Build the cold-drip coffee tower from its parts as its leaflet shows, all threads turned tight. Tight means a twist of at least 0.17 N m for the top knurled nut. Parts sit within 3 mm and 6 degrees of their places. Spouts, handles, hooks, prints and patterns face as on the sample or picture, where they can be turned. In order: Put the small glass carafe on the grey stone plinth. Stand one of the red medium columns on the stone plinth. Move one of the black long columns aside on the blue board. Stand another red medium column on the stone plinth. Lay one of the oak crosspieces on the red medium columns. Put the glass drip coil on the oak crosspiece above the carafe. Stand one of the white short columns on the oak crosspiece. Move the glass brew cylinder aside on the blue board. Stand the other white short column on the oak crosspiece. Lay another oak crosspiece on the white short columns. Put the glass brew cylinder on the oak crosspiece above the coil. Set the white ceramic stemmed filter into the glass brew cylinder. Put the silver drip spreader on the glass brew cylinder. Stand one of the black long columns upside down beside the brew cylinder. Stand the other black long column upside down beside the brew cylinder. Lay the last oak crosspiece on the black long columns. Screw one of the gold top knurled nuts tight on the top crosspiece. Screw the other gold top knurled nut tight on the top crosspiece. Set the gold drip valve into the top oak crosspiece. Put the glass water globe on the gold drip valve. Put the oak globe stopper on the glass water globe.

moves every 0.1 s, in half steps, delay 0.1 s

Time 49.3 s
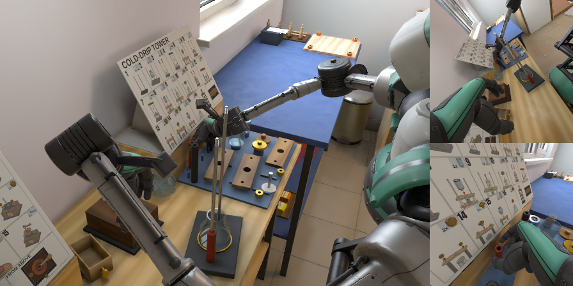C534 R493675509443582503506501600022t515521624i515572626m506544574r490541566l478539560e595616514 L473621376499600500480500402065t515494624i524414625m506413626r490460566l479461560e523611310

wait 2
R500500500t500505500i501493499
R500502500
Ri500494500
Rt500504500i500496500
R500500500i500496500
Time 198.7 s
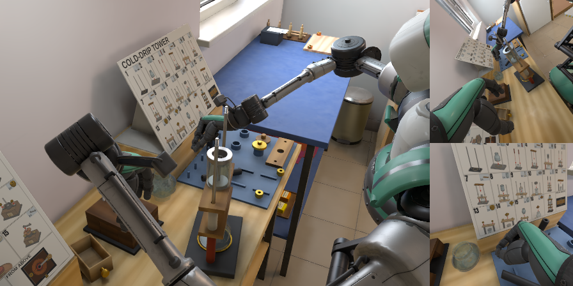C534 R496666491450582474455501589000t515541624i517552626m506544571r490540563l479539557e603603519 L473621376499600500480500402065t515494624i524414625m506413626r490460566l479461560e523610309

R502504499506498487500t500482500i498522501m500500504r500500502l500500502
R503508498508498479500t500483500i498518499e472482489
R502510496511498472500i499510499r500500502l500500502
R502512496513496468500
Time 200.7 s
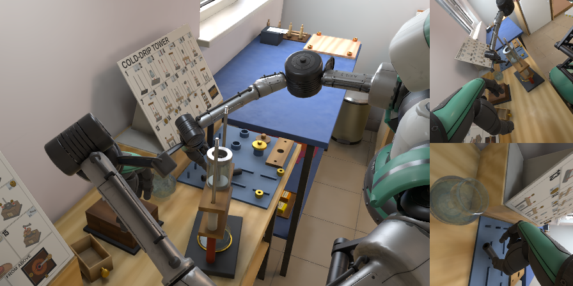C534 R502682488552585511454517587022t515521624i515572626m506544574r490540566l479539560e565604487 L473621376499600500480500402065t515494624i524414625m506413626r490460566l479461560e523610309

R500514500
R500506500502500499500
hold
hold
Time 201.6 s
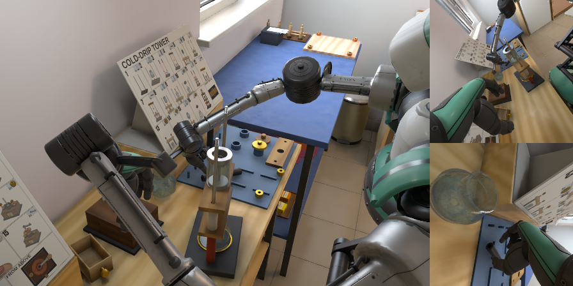C534 R503686488554583512454517587022t515521624i515572626m506544574r490540566l479539560e563607484 L473621376499600500480500402065t515494624i524414625m506413626r490460566l479461560e523610309

R503526498
R502526499
R500516500
R500510500
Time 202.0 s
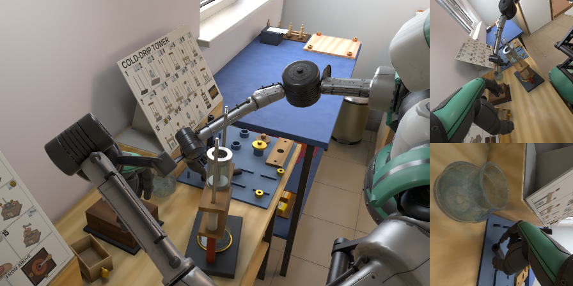C534 R503691488553584512453517587022t515521624i515572626m506544574r490540566l479539560e564609484 L473621376499600500480500402065t515494624i524414625m506413626r490460566l479461560e523610309

hold
hold
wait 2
Rt501503500i500497500
R500500500t501505500i500495500
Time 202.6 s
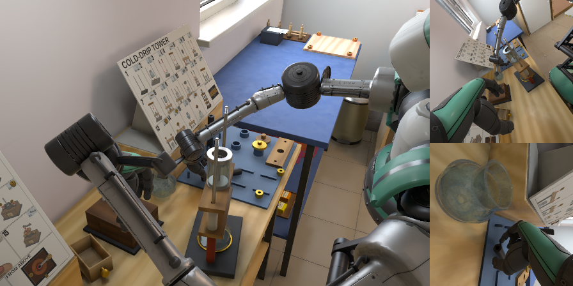C534 R503692488553584512453516587022t515521624i515572626m506544574r490540566l479539560e563610483 L473621376499600500480500402065t515494624i524414625m506413626r490460566l479461560e523610309

R500502500t500505500i500494500
Rt500504500i500494500
Rt500503500i500494500
Rt500503500i500494500
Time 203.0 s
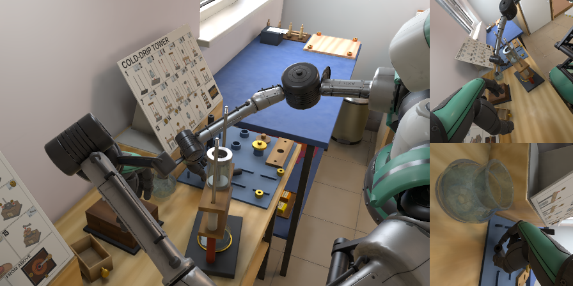C534 R503692488553584512453516587013t515527624i515565626m506544574r490540566l479539560e563610483 L473621376499600500480500402065t515494624i524414625m506413626r490460566l479461560e523610309

Rt500503500i501494500
Rt500504500i501493499
Rt500504499i501494498m500500499r500501499
Rt501510497i502490496m500500497r500500498l500500498
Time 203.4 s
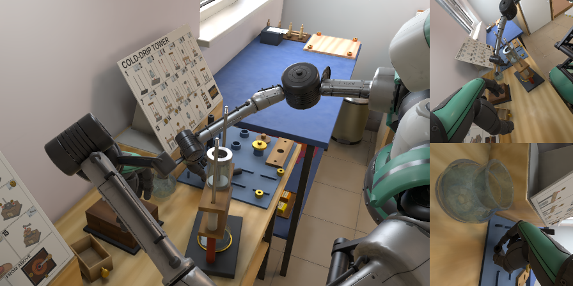C534 R503692488553584512453516587009t515528625i516560626m506544574r490540566l479539560e563610483 L473621376499600500480500402065t515494624i524414625m506413626r490460566l479461560e523610309

Rt501515496i502486495r500500497l501500497
R503496501499500503500i502487495m500500497r500500497
R503492501497500507500i502486495m500500497r500500497l501501497
R505484504493500511500t502514496m500500497r500500497e513472532
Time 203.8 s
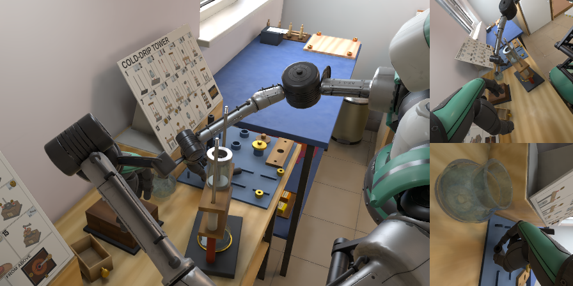C534 R503692488552585512453516587008t515529624i516559625m506544571r490540563l479539557e564610484 L473621376499600500480500402065t515494624i524414625m506413626r490460566l479461560e523610309

R508476505492500517500m500500497r500500497l500500498e524464546
R511466507488500522500t502515496m500500497r500500497l500500498
R516462507485500526500
R517458508483500529500m500500497r500501498l500501498
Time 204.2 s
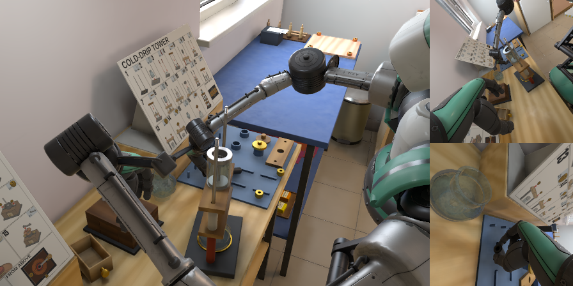C534 R504687489540591506451516586008t515529624i516559625m506544567r491540559l479540554e568604493 L473621376499600500480500402065t515494624i524414625m506413626r490460566l479461560e524610309

R520458509482500532500
R522454512482500532500m500500497r499501498l500501498
R525452513482500532500
R528450515482500532500e588478558
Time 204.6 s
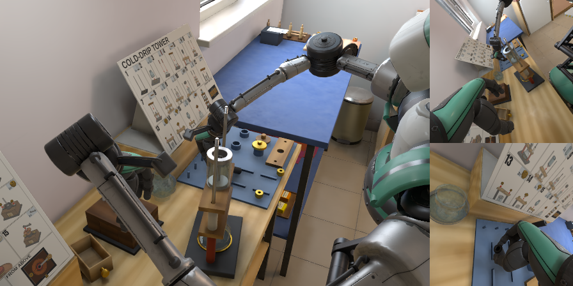C534 R508678490518598495447514584008t515529624i516559625m506544564r490541557l479541552e582598507 L473621376499600500480500402065t515494624i524414625m506413626r490460566l479461560e524610309

R531448516481500533500m500501499r500502499l500501499e591482551
R533444515481500533500e597488546
R534440512482500532500e596496537
R528432504485500528500e584494525
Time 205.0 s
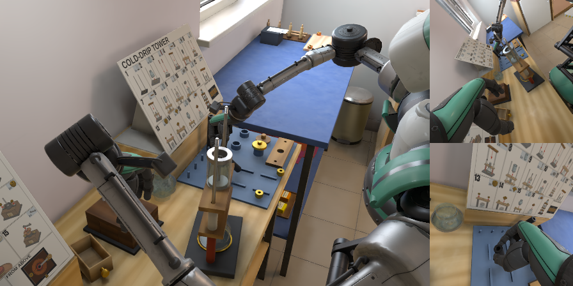C534 R513667493494598482444512582008t515529624i516559625m506545563r490542556l478542551e601594518 L473621376499600500480500402065t515494624i524414625m506413626r490460566l479461560e523611309

R525428491487500525500e572490516
R518422472492500517500
R509414454495498510500
R503412441496498505500
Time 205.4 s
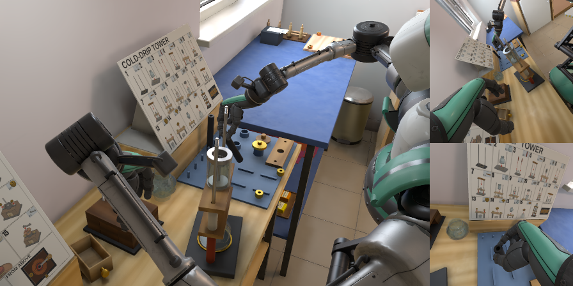C534 R517651489478594474442509581008t515529624i516559625m506545563r490543556l478542550e616592522 L473620376499600500480500402065t515494624i524414625m506413626r490460566l479461560e524610309

R503410437495498503500
R504408434497498502500
R502408432497498502500t503515496e473458486
R501408433498498504500e471454483
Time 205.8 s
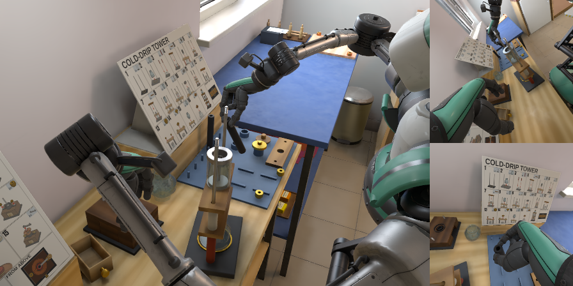C534 R518633476476593472441509580008t515529624i516559625m506545563r490543556l478542550e614587521 L473621376499600500480500402065t515494624i524414625m506413626r490460566l479461560e523610309

R502408435e471450480
R504406434498498501500
R504406434497498502500
R501408433498498504500
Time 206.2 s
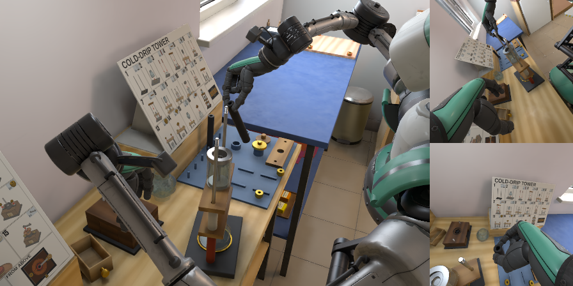C534 R518614463474592471440509580008t516529624i516559625m506545563r490543556l478542550e607577517 L473621376499600500480500402065t515494624i524414625m506413626r490460566l479461560e524610309

R501410433496498505500
R497412431494496506500e474452467
R491416430492494510500
R482422426489490516500
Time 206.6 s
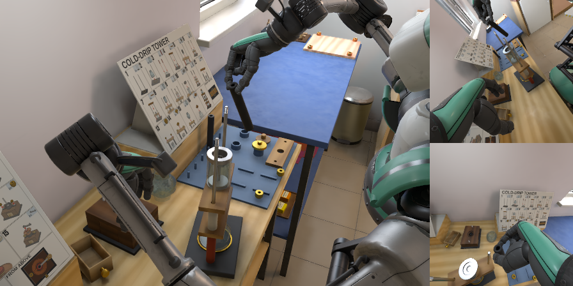C534 R518595449471590468438509578008t516529624i516559625m506545563r490543556l478542550e601567511 L473621376499600500480500402065t515494624i524414625m506413626r490460566l479461560e523610309

R474430424485488521500
R468436423481488526500
R469440420480486529500e477488479
R475446419480486532500e481490481
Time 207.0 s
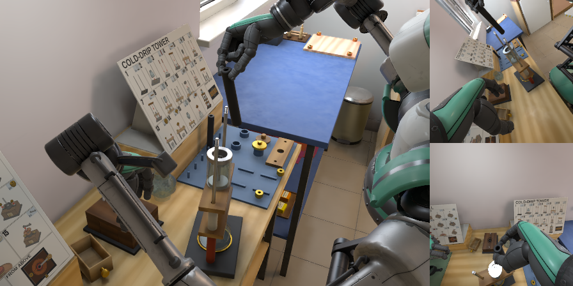C534 R512581432461581456431506572008t516529624i516559625m506545563r490543556l478542550e595562505 L473621376499600500480500402065t515494624i524414625m506413626r490460566l479461560e523610309

R486454421480486529500e483494485
R497468431483488525500e485498488
R504482446487490520500i501487496
R505496466491494513500
